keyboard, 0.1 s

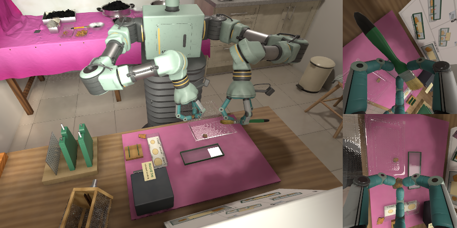R 96 561 599, 36 92 -16, -23 -8 -97, 18, tips 0 -19 132, 13 7 131, -15 9 132. L 243 513 520, 2 87 -50, 13 -50 -86, 31, tips 0 25 132, 19 -11 132, -20 -13 132. Base. Camera 688, 1 67 74, 100 -1 0

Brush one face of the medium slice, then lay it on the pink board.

R> a7 r6 s5 k2 q2 l1 x15 index 0 0 1 middle -1 -1 0 L> a12 f1 w1 e1 x15
